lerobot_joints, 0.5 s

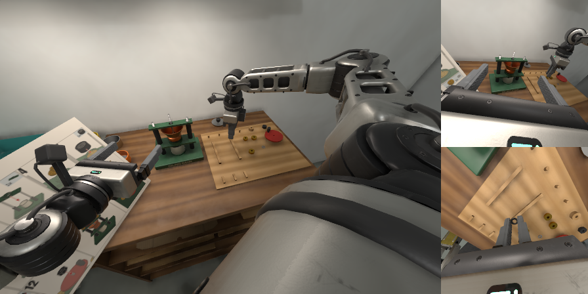R joints 96 76 -108 98 -91 78 -9, 410 -419 112, 0 -1 -100, 52 -85 1, 14. L joints 85 29 -106 124 -13 -47 -81, 431 -88 241, 63 -76 -17, -77 -64 0, 106. Torso joints 403. Base. Head -44 44. Camera 99 -57 500, 52 -50 -69, -70 -72 0
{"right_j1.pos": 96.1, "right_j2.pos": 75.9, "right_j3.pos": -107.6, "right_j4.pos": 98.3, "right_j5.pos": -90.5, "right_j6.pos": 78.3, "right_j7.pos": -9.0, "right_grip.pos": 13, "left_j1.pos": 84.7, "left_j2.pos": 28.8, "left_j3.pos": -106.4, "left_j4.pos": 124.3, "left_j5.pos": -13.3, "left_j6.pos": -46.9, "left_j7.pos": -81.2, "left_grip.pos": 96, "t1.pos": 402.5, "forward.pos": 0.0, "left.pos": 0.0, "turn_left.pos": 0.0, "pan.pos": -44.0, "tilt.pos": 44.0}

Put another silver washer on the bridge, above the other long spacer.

{"right_j1.pos": 99.0, "right_j2.pos": 58.8, "right_j3.pos": -102.0, "right_j4.pos": 92.2, "right_j5.pos": -85.7, "right_j6.pos": 85.8, "right_j7.pos": 7.3, "right_grip.pos": 0, "left_j1.pos": 84.7, "left_j2.pos": 28.8, "left_j3.pos": -106.4, "left_j4.pos": 124.3, "left_j5.pos": -13.4, "left_j6.pos": -46.9, "left_j7.pos": -81.2, "left_grip.pos": 96, "t1.pos": 402.6, "forward.pos": 0.0, "left.pos": 0.0, "turn_left.pos": 0.0, "pan.pos": -44.0, "tilt.pos": 44.0}
